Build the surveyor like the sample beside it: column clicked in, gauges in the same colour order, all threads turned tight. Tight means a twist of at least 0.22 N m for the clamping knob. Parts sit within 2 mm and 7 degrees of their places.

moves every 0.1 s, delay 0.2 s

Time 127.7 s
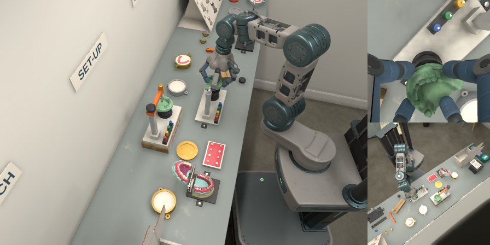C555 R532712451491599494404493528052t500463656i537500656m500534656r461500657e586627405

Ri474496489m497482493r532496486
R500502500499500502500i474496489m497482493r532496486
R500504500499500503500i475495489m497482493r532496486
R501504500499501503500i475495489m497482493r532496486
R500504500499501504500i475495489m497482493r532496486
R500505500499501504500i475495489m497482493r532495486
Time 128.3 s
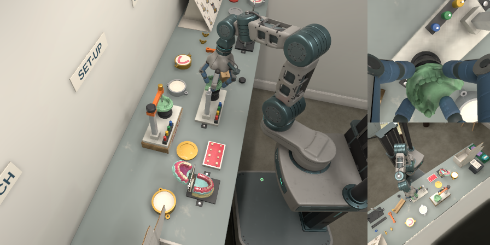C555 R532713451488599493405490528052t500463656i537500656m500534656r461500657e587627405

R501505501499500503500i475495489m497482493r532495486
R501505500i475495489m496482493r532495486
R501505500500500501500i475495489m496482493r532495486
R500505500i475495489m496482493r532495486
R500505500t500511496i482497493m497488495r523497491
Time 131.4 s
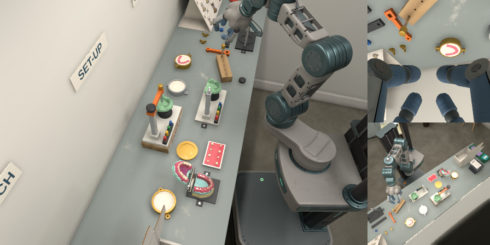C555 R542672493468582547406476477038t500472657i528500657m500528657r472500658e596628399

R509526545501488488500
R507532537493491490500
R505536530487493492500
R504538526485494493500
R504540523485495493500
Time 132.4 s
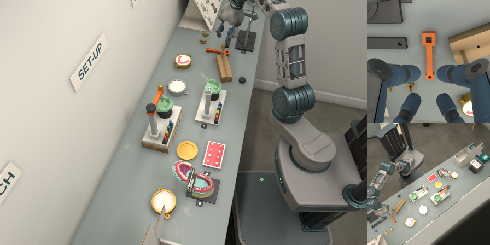C555 R548708525485598509413491451038t500472657i528500657m500529657r472500658e587644455

R501507502
hold
hold
hold
hold
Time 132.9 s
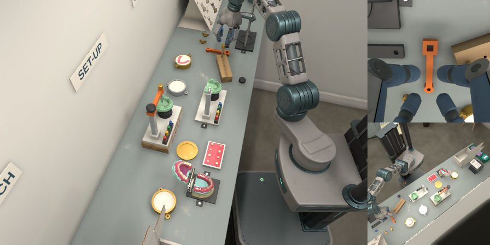C555 R549713527487599504414490449038t500472658i528500657m500529657r472500658e589652463

hold
R500499500
hold
hold
hold
R492513502499501499500t500501500i499500500m500499500r501500500
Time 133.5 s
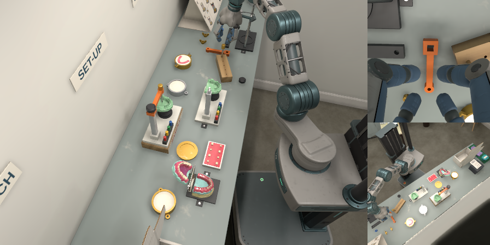C555 R549713527486599504415490449038t500472658i528500657m500529657r472500658e589652463

R485527503497501497500
R480535504497501496500
R481534505497501497500
R487530503
R493525503t500506500i495500500m500495500r507500500
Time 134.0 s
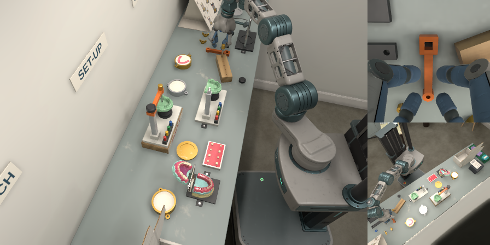C555 R542726528491600499413492451036t500473657i527500657m500528657r472500658e582661467

R497514501t500505498i495500498m500495498r506500497
Rt500517492i475500488m500475488r526500487
R501500501t500504500i496500500m500496500r504500500
Rt500502500i495500499m500496499r504500499
R500500499500500499500t500517490i473500483m500473484r527500483
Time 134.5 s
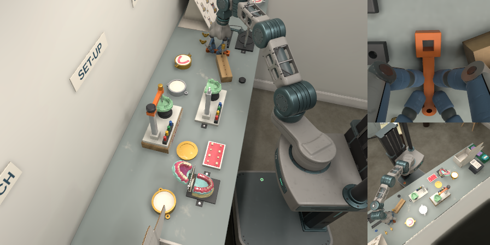C555 R541733529491600499413491451022t500480656i521500656m500521656r480500656e579662466

Rt500531477i455500461m500456462r545500461
R499500500t500534474i452500454m500452455r548500454
Rt500532476m500454457r546500456
Rm500458462
hold
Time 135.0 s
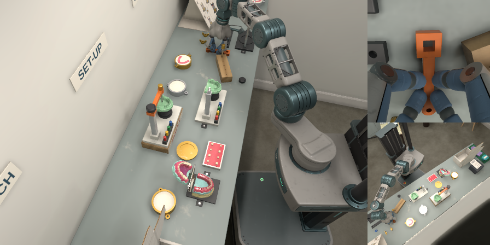C555 R540732529491600499413492451014t500483654i519500655m500516653r483500654e579662466

hold
R500500500500500500500
hold
hold
hold
R500500500500500500500
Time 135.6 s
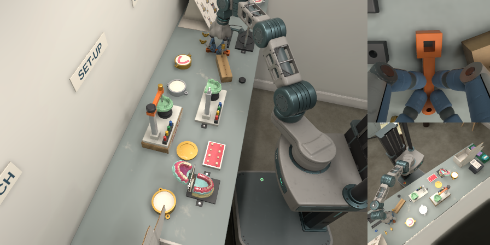C555 R540732529491600499413491451014t500483654i519500655m500516653r483500654e579662466

Ri453499454m500458463r545499457
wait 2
Rt500523485i463499471m500468477r535499473
Rt500507497i488500494m500490495r512500494
Rt500499500i501500500m500501500r499500500
Rt500497500i503500500m500504500r497500500
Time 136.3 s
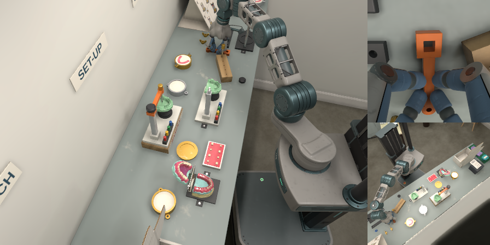C555 R540732529490600499413491451015t500482654i519500656m500516653r483500654e579662466

Rr497500500
hold
Ri500500499
R500501500
R500502501500501499500
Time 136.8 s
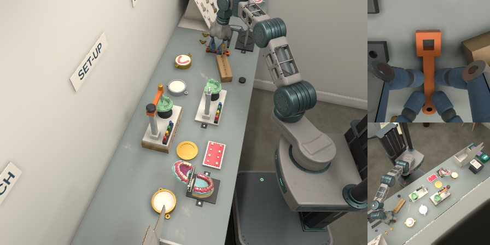C555 R540732529490600499413491451022t500479654i523500655m500519653r480500654e579662466

R500502501
hold
Rm500501501
hold
Rt500498500i502500500m500503501r498500500
R500499500
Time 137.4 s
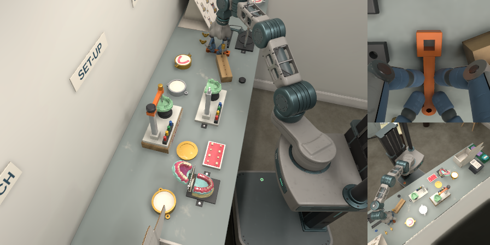C555 R540733529491600499413492451023t500478654i523500655m500521653r479500654e579662466

R500496500t500498500r498500500
R500494500
R500495500t500497501i503500501m500503501r496500501
Rt500495502i504500501m500505502r495500502
Rt500495503i505500502m500506503r494500503
R500502499t500496502
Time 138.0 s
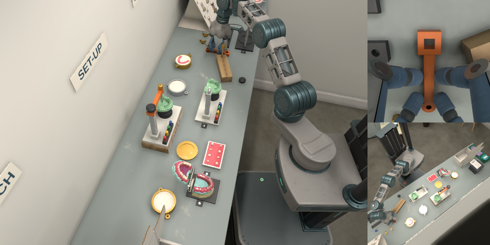C555 R540731529491600499413492451030t500475655i526500656m500524654r476500655e579663467

R500504500m500503502r497500501
R500505500m500502501
R500504500t500499500
Rm500501500r499500500
Ri501500500
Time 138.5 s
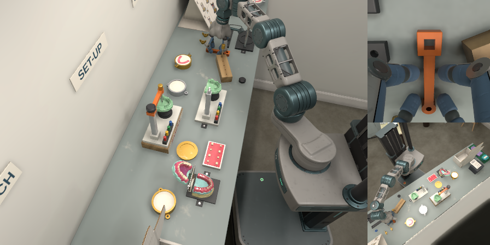C555 R540733529491600499413492451040t500470657i530500657m500529657r470500657e579662466

R500500500
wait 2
R500501500
hold
R500501500
Ri499500500m500499500r501500500
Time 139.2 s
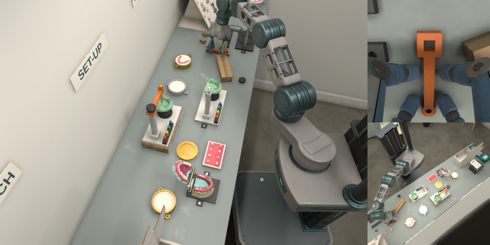C555 R540733529491600499413492451041t500470657i530500657m500530657r470500657e579662466

Rt500511500i489500500m500488500r512500500
hold
Rt500511500i488500500m500489500r511500500
Rt500504498i492500496m500492496r508500496
Rt500518488i470500480m500469479r530500480
R500501500t500531476i454500460m500453459r546500459
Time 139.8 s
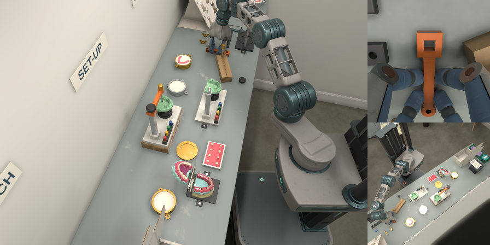C555 R540733529491600499413492451022t500480658i521500658m500521658r479500658e579662466

Rt500535472i452500453m500451451r550500451
Rt500533475i453500455r549500453
Rm500452453r548500453
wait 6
R502486499502500503500
R505472499505500507500
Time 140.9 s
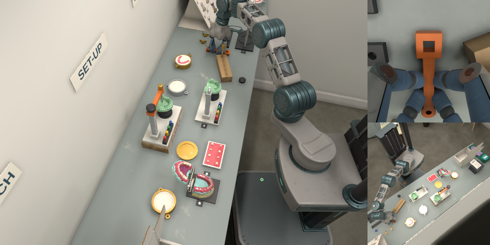C555 R540733529491600499413492451017t500482654i518500655m500518656r482500656e579662466

R508462498507500509500
R510458496509500510500
R513451492514501511500
R515445486517502510500
R513445476515507508500
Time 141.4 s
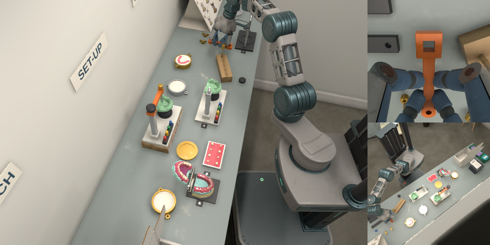C555 R544717528477597512414486450017t500482654i518500655m500518656r482500656e588643453

R508450467510513507500
R503454459506517506500
R500458453503519506500
R497465449500520507500
R496470446496521507500
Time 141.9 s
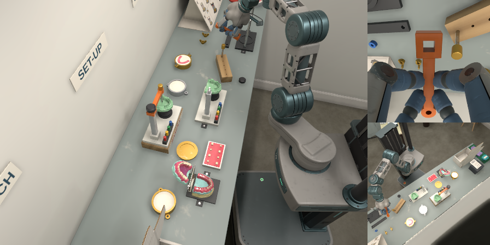C555 R548689513469587538408483465017t500482654i518500655m500518656r482500656e593628418

R493475443491524508500
R491480442486526509500
R491484441483526508500
R490488441483526507500t500532477m499452452
R488490440483527506500
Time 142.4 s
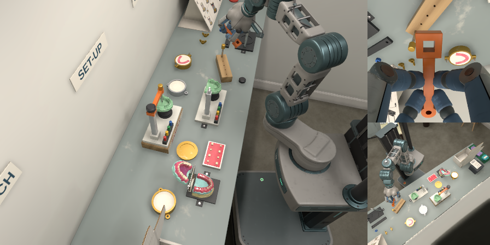C555 R545675483473588539406467510017t500482654i518500655m500518656r482500656e596628393

R487493441483527505500
R489496452485523501500
R490499463487518497500
R489501467489516495500
R489500471490514495500
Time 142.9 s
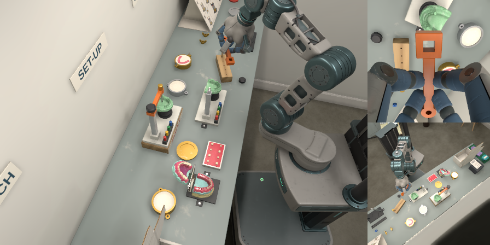C555 R540672455480595526425469558017t500482654i518500655m500518656r482500656e594629383

R491500477493510496500e459495480
R496503488495507497500e466499482
R496504492496506498500e477503487
R498505491497506498500e488505495
R501504492497507497500e497506499
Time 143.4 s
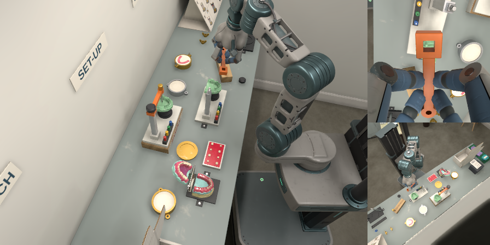C555 R535672442491599514437483576017t500482654i518500655m500518656r482500656e576628373

R502503492497507497500e499505502
R501502491497506497500
R497503491497506498500
R497503492497506498500
R497510492498504499500
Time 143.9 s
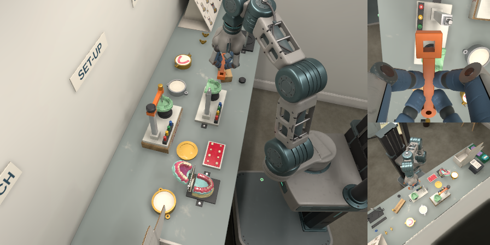C555 R535674438497599510445490583017t500482654i518500655m500518656r482500656e574630374

R497520492
R499519494
hold
Rt500531478m499451452r548500452
Rm499451452
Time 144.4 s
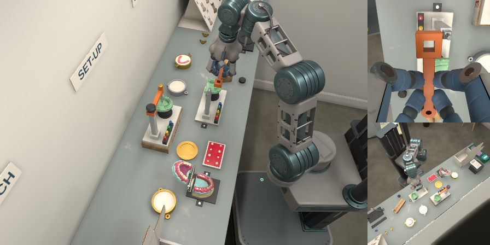C555 R534680434499600508449493585017t500482654i518500655m500518656r482500656e575632374

Rm499451451
R499501501
R497502501
R495502501
R495501501500500499500
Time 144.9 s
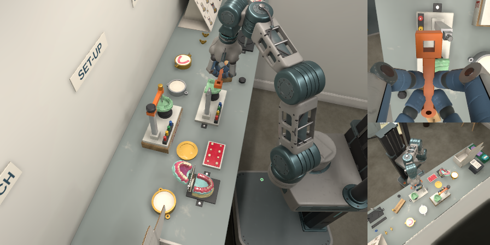C555 R533681435499600508449493586017t500482654i518500655m500518656r482500656e574633375

R495501501
R495502502
R496502501
R496502501m499451451
R495501501m499451451
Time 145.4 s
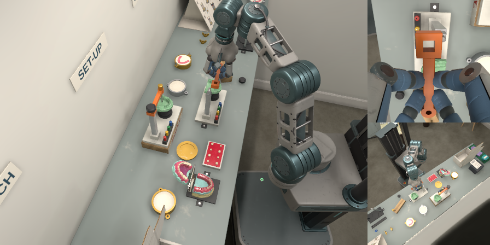C555 R531682435500600508449493586017t500482654i518500655m500518656r482500656e572634377

R495501501m499451451
R495502501m499451451
R496502501m499451451
R495502502500500499500m499451451
R495501502m499451451
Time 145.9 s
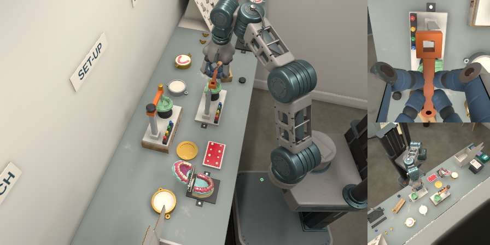C555 R528683436500600508449493586017t500482654i518500655m500518656r482500656e571635378

R496503501m499451451
R499504500i453499455m499451451
R501505500i453499455m499451451
R501505500i453499455m499451451
R500506500i453499455m499451451
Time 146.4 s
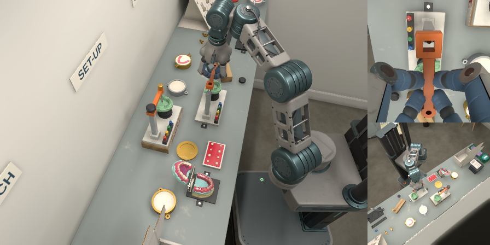C555 R527684436501600508449494586017t500482654i518500655m500518656r482500656e570637380

R500506500i453499455m499451451
R500506500i453499455m499451451
R500505500i453499455m498451451
R500505500i453499455m498451451
R500506500i453499455m498451451
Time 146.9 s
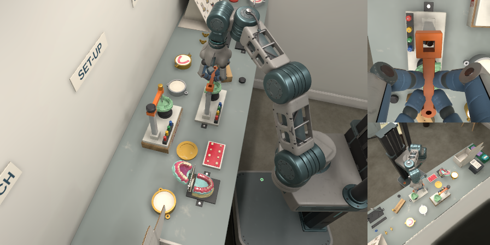C555 R527688436501600508449494586017t500482654i518500655m500518656r482500656e570640381

R500506500t499531479i453499455m498451450r549499451
R500506500i453499455m498451450r549499451
R500505500i453499455m498451450r549499451
R500506500t499528481i456499460m498454456r546499457
R501504500t500514493i477500486m499475485r525500485
